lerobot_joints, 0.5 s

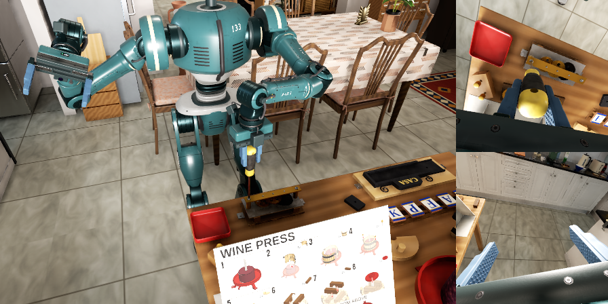R joints -1 60 50 132 -121 87 -5, 402 -468 474, 90 -17 -41, 3 -90 43, 110. L joints 76 7 -72 77 72 -103 74, 491 -9 238, 1 1 -100, -15 99 1, 33. Torso joints 438. Base. Camera 1154 -261 816, -76 21 -61, 28 96 -1
{"right_j1.pos": -1.3, "right_j2.pos": 60.3, "right_j3.pos": 50.1, "right_j4.pos": 132.3, "right_j5.pos": -120.7, "right_j6.pos": 86.9, "right_j7.pos": -5.3, "right_grip.pos": 100, "left_j1.pos": 76.2, "left_j2.pos": 7.2, "left_j3.pos": -71.6, "left_j4.pos": 77.4, "left_j5.pos": 71.8, "left_j6.pos": -103.3, "left_j7.pos": 74.2, "left_grip.pos": 30, "t1.pos": 438.4, "forward.pos": 0.0, "left.pos": 0.0, "turn_left.pos": 0.0}

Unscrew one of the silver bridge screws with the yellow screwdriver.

{"right_j1.pos": -1.3, "right_j2.pos": 60.3, "right_j3.pos": 49.9, "right_j4.pos": 132.2, "right_j5.pos": -120.9, "right_j6.pos": 86.8, "right_j7.pos": -5.3, "right_grip.pos": 100, "left_j1.pos": 76.1, "left_j2.pos": 7.7, "left_j3.pos": -72.4, "left_j4.pos": 77.3, "left_j5.pos": 73.1, "left_j6.pos": -102.2, "left_j7.pos": 129.5, "left_grip.pos": 0, "t1.pos": 438.9, "forward.pos": -0.1, "left.pos": 0.2, "turn_left.pos": 0.0}
